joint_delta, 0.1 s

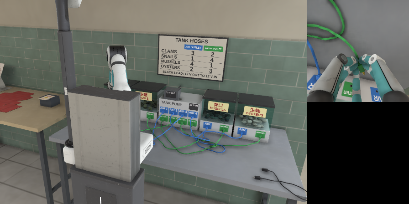R joints -34 40 95 -7 39 -16, 568 324 48, 14 0 -99, 57 82 8, 12, tips 0 -11 145, 13 -1 145, 13 11 146, -12 7 144, -7 -3 142. Torso joints 619. Base. Camera -838 -469 751, 88 32 -34, 35 -94 2

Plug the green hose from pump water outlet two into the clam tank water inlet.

R496516479481490736488t500512492i480504487m484483486r516488488l513506491 B500500500
